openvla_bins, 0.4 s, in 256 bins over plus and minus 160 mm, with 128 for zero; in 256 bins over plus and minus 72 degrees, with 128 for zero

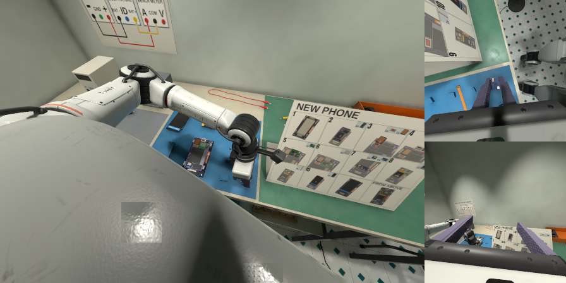R 369 60 23, -20 -74 64, 94 5 35, 128. L 131 142 519, 22 65 73, -35 75 -56, 25. Base. Head 35 53. Camera 524, 0 -60 -80

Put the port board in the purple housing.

128 128 128 128 128 128 255 128 128 128 128 128 128 38 128 128 128 128 128
